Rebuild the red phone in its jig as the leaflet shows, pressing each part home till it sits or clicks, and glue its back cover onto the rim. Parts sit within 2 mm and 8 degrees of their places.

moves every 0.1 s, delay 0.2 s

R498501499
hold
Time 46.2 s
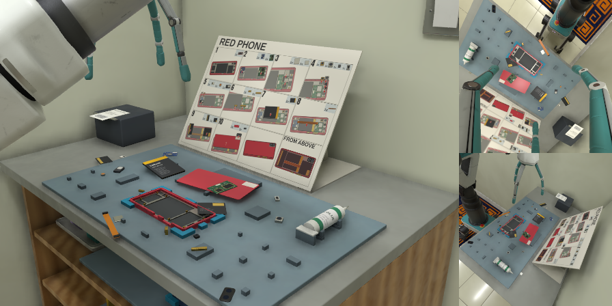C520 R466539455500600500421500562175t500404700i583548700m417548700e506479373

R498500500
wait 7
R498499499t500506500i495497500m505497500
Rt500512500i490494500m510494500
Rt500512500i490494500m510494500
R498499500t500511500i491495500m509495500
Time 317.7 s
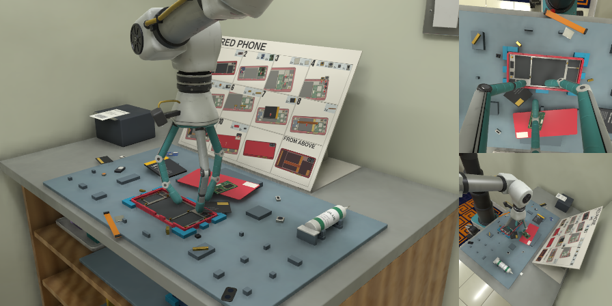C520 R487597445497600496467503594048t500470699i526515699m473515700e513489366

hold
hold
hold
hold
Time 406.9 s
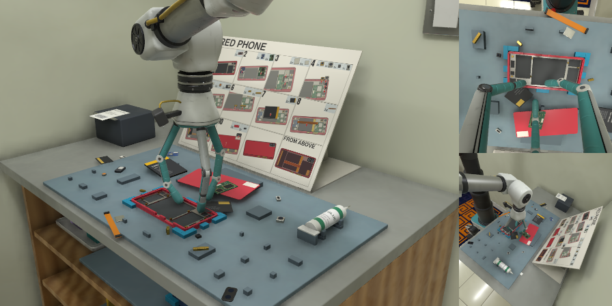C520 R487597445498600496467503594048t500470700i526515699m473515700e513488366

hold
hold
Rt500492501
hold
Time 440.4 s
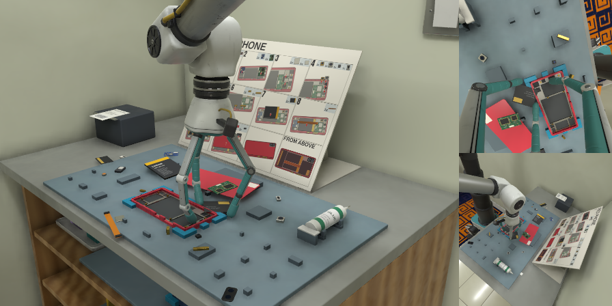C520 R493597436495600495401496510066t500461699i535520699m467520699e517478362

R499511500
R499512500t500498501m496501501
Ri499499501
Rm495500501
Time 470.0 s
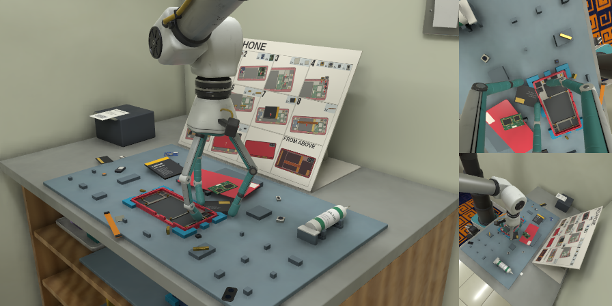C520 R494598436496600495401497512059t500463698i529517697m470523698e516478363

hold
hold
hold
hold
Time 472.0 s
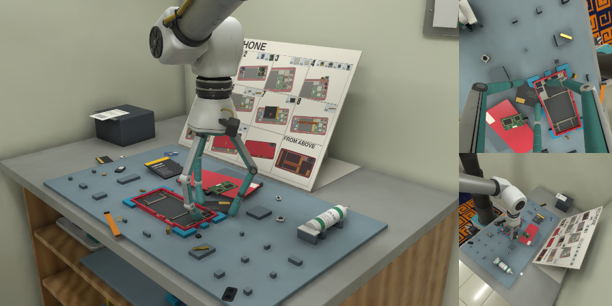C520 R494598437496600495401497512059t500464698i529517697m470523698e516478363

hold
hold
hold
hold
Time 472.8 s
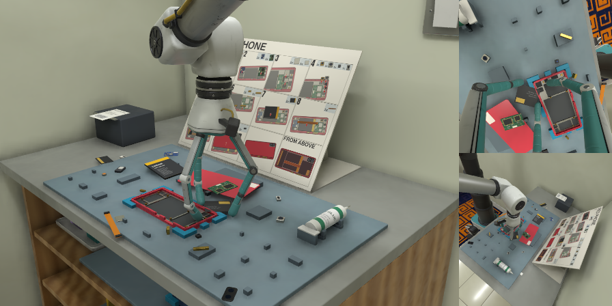C520 R494598437496600495401497512059t500464698i529517697m470523698e516478363

hold
hold
hold
hold
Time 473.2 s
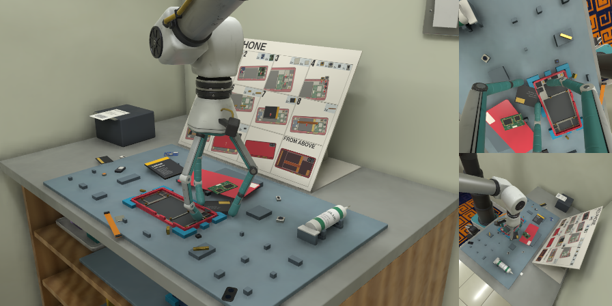C520 R494598437496600495401497512059t500464698i529517697m470523698e516478363

hold
hold
hold
hold
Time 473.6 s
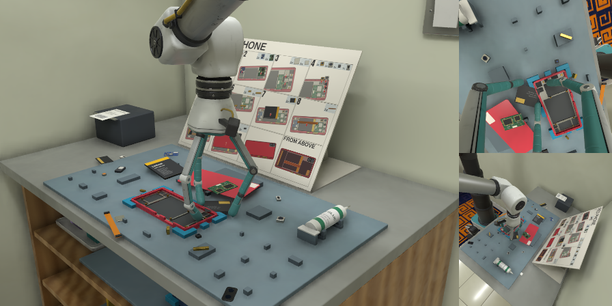C520 R494598437496600495401497512059t500464698i529517697m470523698e516478363

hold
hold
hold
hold
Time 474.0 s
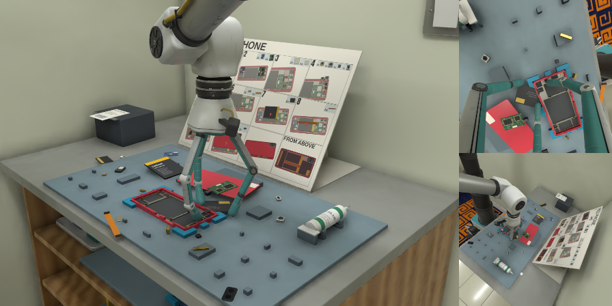C520 R494598437496600495401497512059t500464698i529517697m470523698e516478363

hold
hold
hold
hold
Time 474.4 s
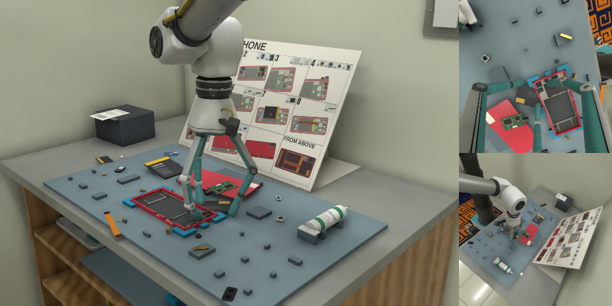C520 R494598437496600495401497512059t500464698i529517697m470523698e516478363

hold
hold
hold
hold
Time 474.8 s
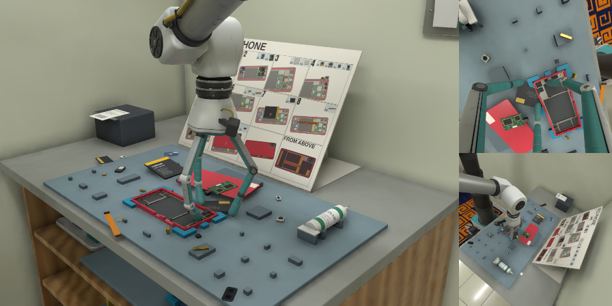C520 R494598437496600495401497512059t500464698i529517697m470523698e516478363

hold
hold
hold
hold
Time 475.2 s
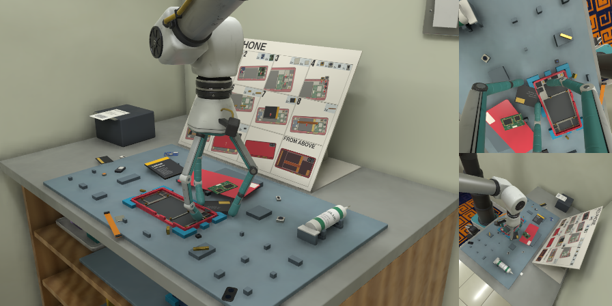C520 R494598437496600495401497512059t500464698i529517697m470523698e516478363

hold
hold
hold
hold
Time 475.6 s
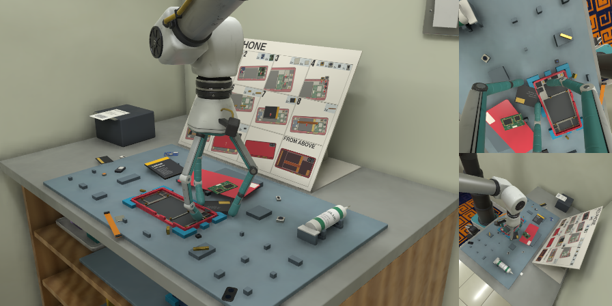C520 R494598437496600495401497512059t500464698i529517697m470523698e516478363

hold
hold
hold
hold
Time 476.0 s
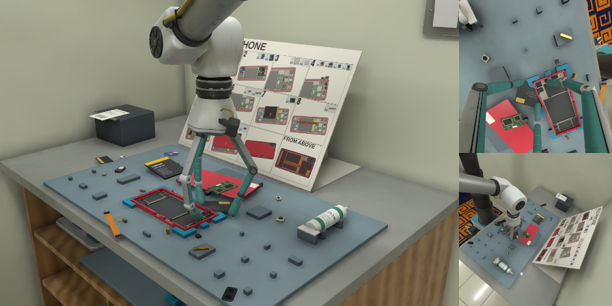C520 R494598437496600495401497512059t500464698i529517697m470523698e516478363

hold
hold
hold
hold
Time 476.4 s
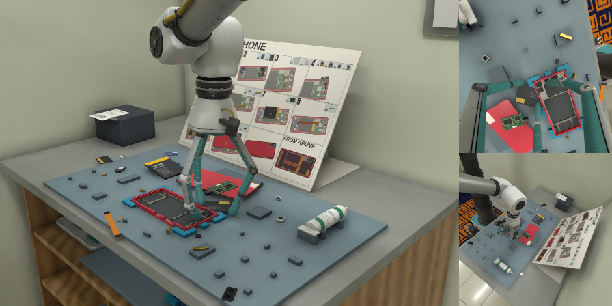C520 R494598437496600495401497512059t500464698i529517697m470523698e516478363

hold
hold
hold
hold
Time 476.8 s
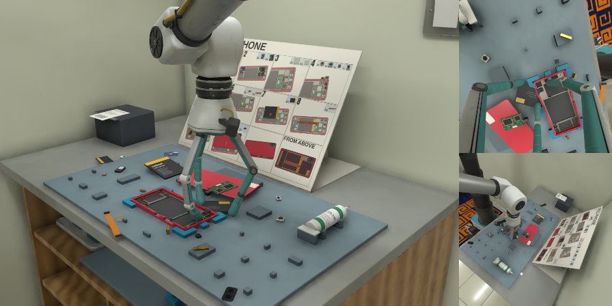C520 R494598437496600495401497512059t500464698i529517697m470523698e516478363

hold
hold
hold
hold
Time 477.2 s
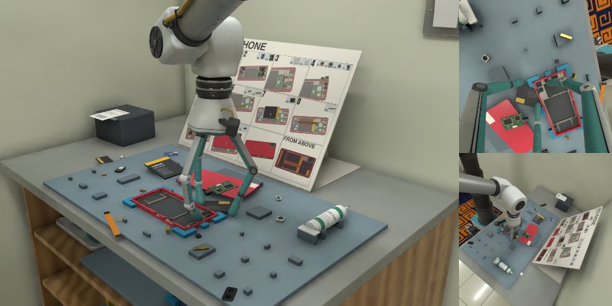C520 R494598437496600495401497512059t500464698i529517697m470523698e516478363

hold
hold
hold
hold
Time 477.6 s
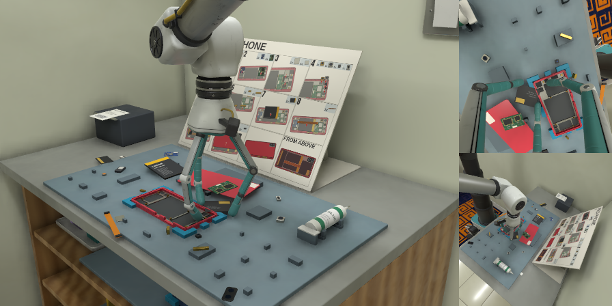C520 R494598437496600495401497512059t500464698i529517697m470523698e516478364

hold
hold
hold
hold
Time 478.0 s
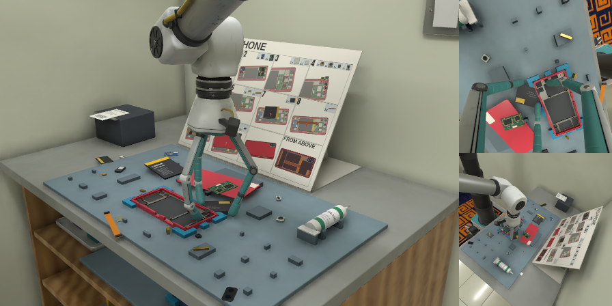C520 R494598437496600495401497512059t500464698i529517697m470523698e516478364

hold
hold
hold
hold
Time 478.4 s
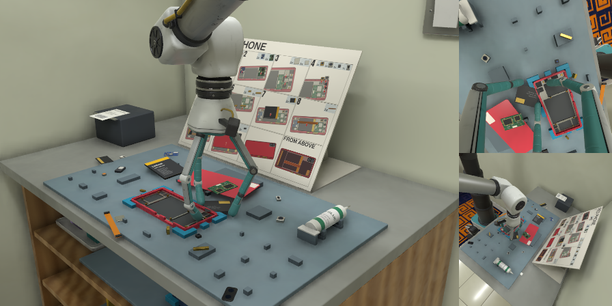C520 R494598437496600495401497512059t500464698i529517697m470523698e516478364

hold
hold
hold
hold
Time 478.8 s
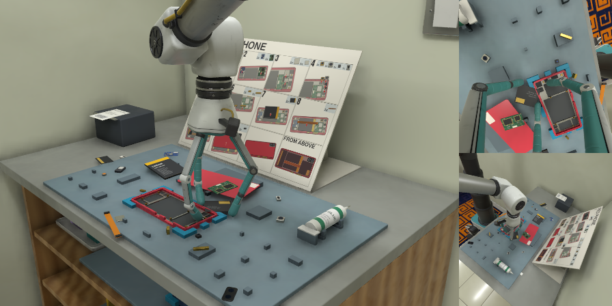C520 R494598437496600495401497512059t500464698i529517697m470523698e516478364

hold
hold
hold
hold
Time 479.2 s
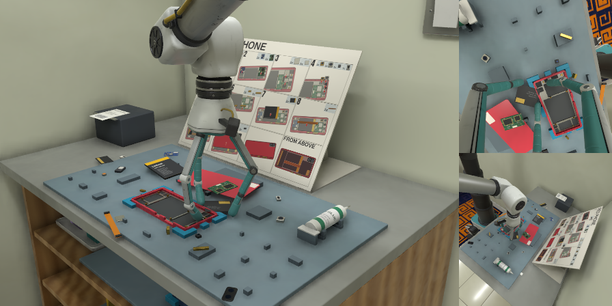C520 R494598437496600495401497512059t500464698i529517697m470523698e516478364

hold
hold
hold
hold
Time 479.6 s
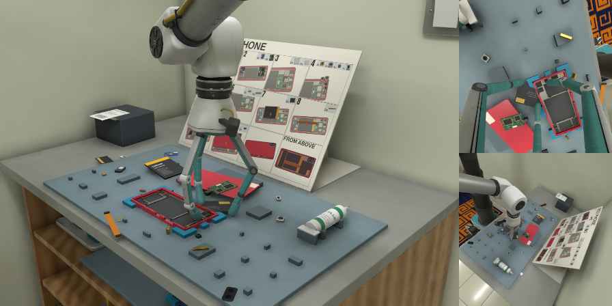C520 R494598437496600495401497512059t500464698i529517697m470523698e516478364

hold
hold
hold
hold
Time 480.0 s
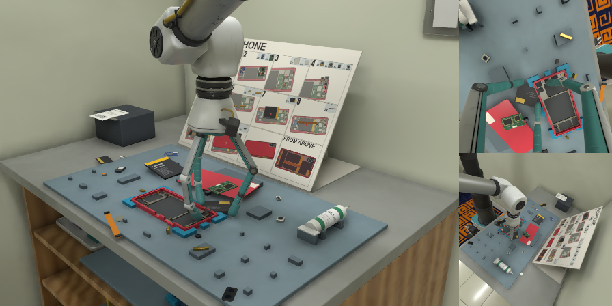C520 R494598437496600495401497512059t500464698i529517697m470523698e516478364

hold
hold
hold
hold
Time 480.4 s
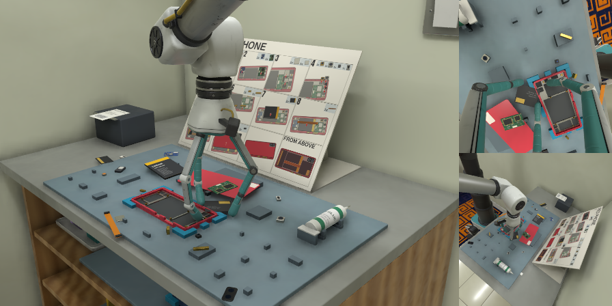C520 R494598437496600495401497512059t500464698i529517697m470523698e516478364

hold
hold
hold
hold
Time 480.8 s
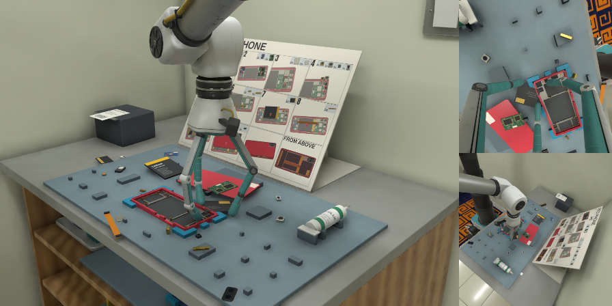C520 R494598437496600495401497512059t500464698i529517697m470523698e516478364

hold
hold
hold
hold
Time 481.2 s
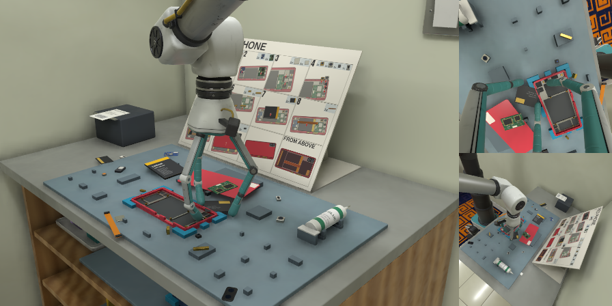C520 R494598437496600495401497512059t500464698i529517697m470523698e516478364

hold
hold
hold
hold
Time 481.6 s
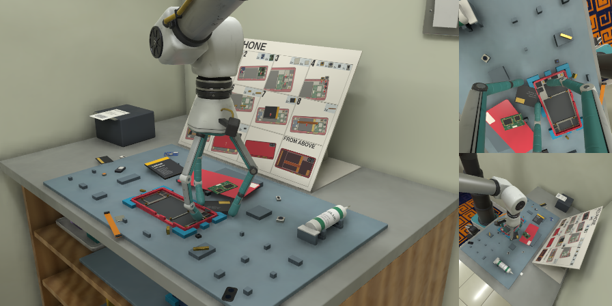C520 R494598437496600495401497512059t500464698i529517697m470523698e516478364

hold
hold
hold
hold
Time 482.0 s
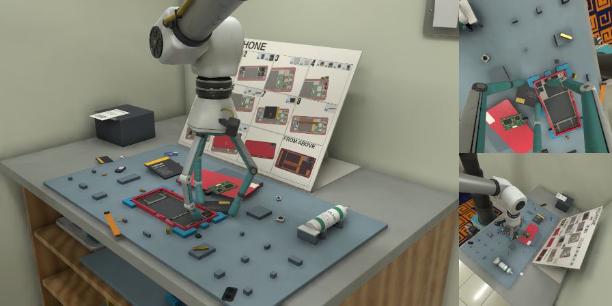C520 R494598437496600495401497512059t500464698i529517697m470523698e516478364

hold
hold
hold
hold
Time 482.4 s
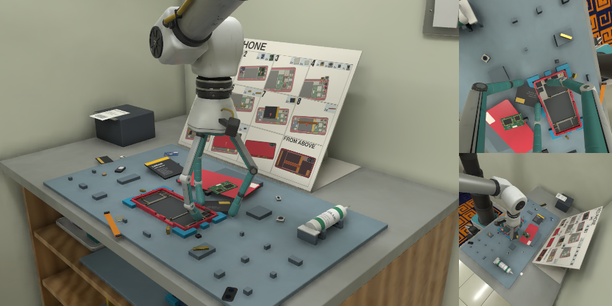C520 R494598437496600495401497512059t500464698i529517697m470523698e516478364

hold
hold
hold
hold
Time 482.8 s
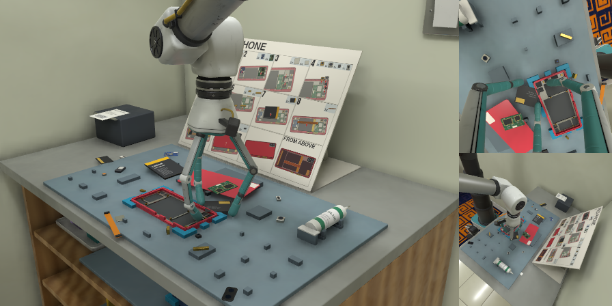C520 R494598437496600495401497512059t500464698i529517697m470523698e516478364

hold
hold
hold
hold
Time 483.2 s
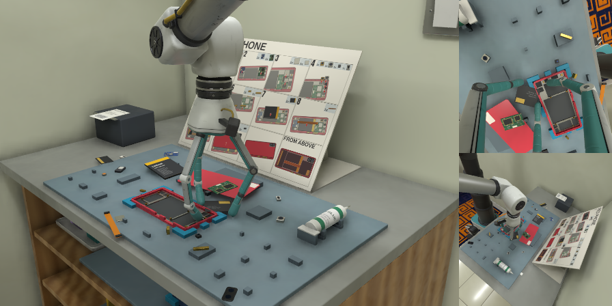C520 R494598437496600495401497512059t500464698i529517697m470523698e516478364

hold
hold
hold
hold
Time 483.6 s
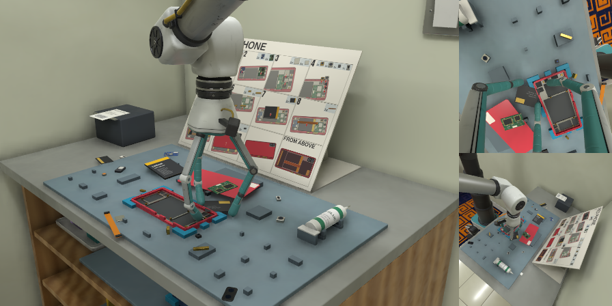C520 R494598437496600495401497512059t500464698i529517697m470523698e516478364

hold
hold
hold
hold
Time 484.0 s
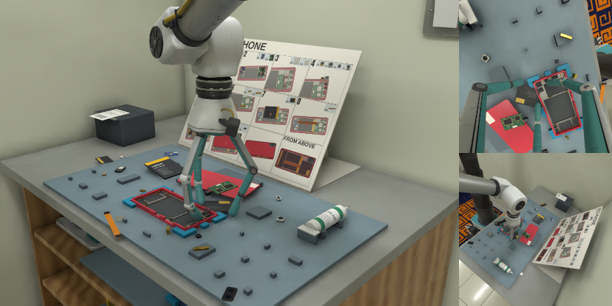C520 R494598437496600495401497512059t500464698i529517697m470523698e516478364

hold
hold
hold
hold
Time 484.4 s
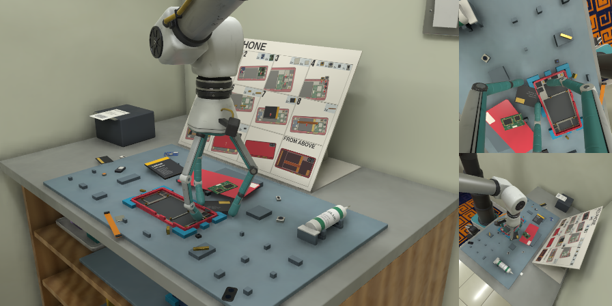C520 R494598437496600495401497512059t500464698i529517697m470523698e516478364

hold
hold
hold
hold
